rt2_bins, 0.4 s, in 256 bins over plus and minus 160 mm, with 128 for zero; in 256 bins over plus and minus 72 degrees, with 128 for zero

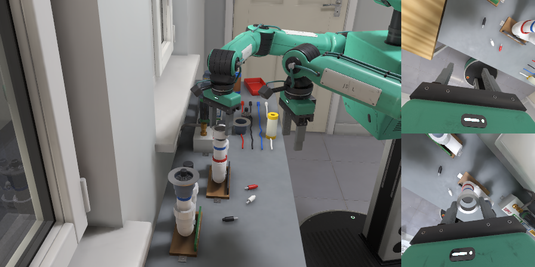R 664 113 242, 1 -1 -100, 57 -82 1, 53. L 521 323 310, -1 0 -100, 2 -100 0, 70. Base. Camera 909 1187 828, -15 -86 -48, -99 17 1

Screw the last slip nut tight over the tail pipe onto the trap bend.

0 128 129 114 128 128 128 163 128 128 128 128 128 128 92 128 128 128
